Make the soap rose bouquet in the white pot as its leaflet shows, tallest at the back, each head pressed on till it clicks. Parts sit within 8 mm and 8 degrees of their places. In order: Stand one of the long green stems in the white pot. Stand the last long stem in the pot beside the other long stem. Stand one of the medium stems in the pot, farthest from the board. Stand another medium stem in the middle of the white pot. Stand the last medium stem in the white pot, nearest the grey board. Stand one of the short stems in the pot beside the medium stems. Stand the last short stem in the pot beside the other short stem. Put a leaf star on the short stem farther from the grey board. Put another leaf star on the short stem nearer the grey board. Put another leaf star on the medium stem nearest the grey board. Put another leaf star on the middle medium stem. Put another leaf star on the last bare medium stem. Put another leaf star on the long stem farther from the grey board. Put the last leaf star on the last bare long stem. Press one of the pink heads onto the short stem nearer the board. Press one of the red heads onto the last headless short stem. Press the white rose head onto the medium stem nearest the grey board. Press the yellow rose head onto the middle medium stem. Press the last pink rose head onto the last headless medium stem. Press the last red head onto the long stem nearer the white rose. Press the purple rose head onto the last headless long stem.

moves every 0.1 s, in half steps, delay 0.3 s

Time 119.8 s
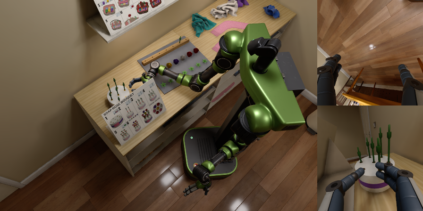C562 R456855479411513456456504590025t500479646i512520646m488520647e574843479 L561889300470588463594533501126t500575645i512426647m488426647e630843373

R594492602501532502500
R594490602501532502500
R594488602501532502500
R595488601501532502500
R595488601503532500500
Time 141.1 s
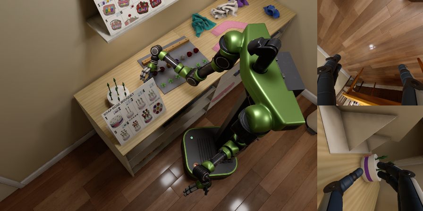C562 R476858495452529417471406484031t500475645i512524646m488524646e567839489 L561889300470588463594533501126t500575645i512426647m488426647e630843373

R521512485533468508500
R521510485533468508500
R521510485533468508500
R519510486533468508500
R519508486532466507500
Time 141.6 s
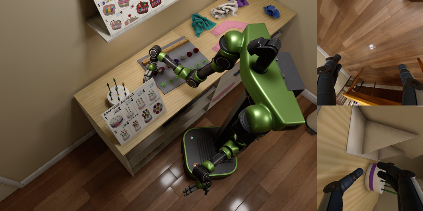C562 R480861493467545417483411458031t500475645i512524646m488524646e566839486 L561889300470588463594533501126t500575645i512426647m488426647e630843373

R519506486534466505500
R519504486534466505500
R519504486534466505500
R519504489532468507500
R519502489532468507500
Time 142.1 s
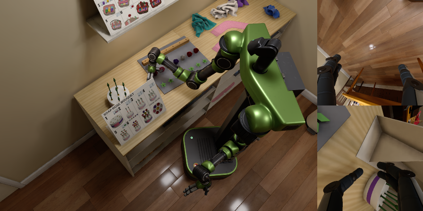C562 R484863490483563424500423436031t500475645i512524646m488524646e567840483 L561889300470588463594533501126t500575645i512426647m488426647e630843373

R520502490532466507500
R519500492532466507500
R520500493532466507500
R520498493532466507500
R521496495532466507500
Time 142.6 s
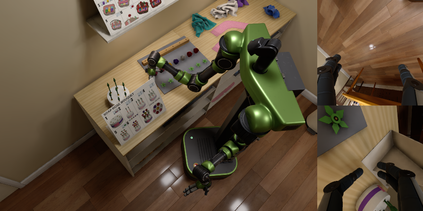C562 R489865488498581441524443421031t500475645i512524646m488524646e569842477 L561889300470588463594533501126t500575645i512426647m488426647e630843373

R522496496532466507500
R524496500532466507500
R527496503532466507500
R529498506530466508500
R533500511530466508500
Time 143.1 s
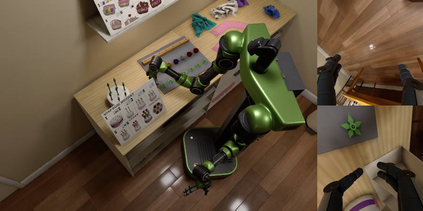C562 R492865487506592460544462419031t500475645i512524646m488524646e572843473 L561889300470588463594533501126t500575645i512426647m488426647e630843373

R538502515529466509500
R541506520526468508500
R545508524523470508500
R544512527519476509500
R542514527513480508500
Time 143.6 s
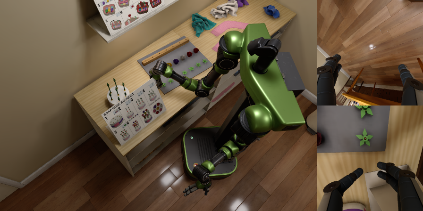C562 R499865490507599486568485428031t500475645i512524646m488524646e584846469 L561889300470588463594533501126t500575645i512426647m488426647e630843373

R534514520507486507500
R525510514504490505500
R515506507
R508502504
hold
